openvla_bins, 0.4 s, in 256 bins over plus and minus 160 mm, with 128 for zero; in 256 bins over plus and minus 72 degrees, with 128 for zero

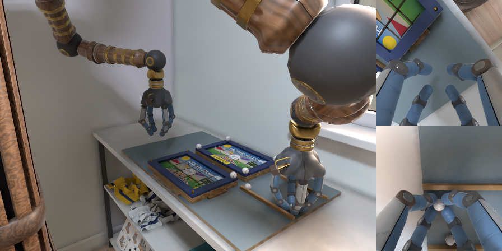R 304 230 781, 0 95 31, 17 -30 94, 19, tips 0 -19 179, 19 0 179, 0 19 179, -19 0 179. L -126 19 1123, 0 95 31, -82 18 -55, 44, tips 0 32 179, 32 0 179, 0 -32 179, -31 0 178. Base. Camera 488, 0 -95 -31

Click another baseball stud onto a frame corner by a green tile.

128 128 128 128 128 128 1 128 138 120 114 128 117 128 114 117 143 128 118 128 128 128 128 128 128 58 128 128 128 128 128 128 128 128 128 128 128 128 128 128 128
